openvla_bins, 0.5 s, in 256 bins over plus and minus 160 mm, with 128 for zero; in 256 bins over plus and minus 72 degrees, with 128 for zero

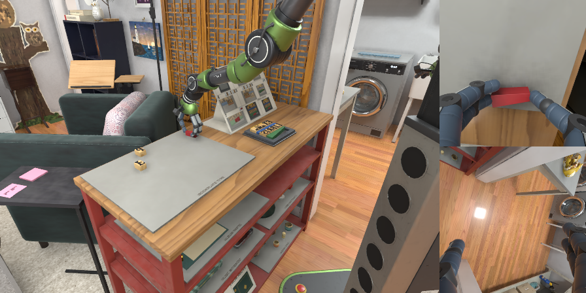R 797 -219 1028, 15 40 91, 18 -91 37, 126, tips 0 -75 146, 12 74 147, -12 74 147. L -131 -67 1147, 1 88 48, -79 -29 54, 43, tips 0 30 145, 12 -25 146, -12 -34 147. Base. Camera 527, 0 -88 -48

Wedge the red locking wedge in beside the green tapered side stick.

128 128 128 128 128 128 255 128 128 128 128 128 128 128 128 128 128 120 123 128 128 128 85 128 130 129 128 126 128 128 127 128 128 128 128
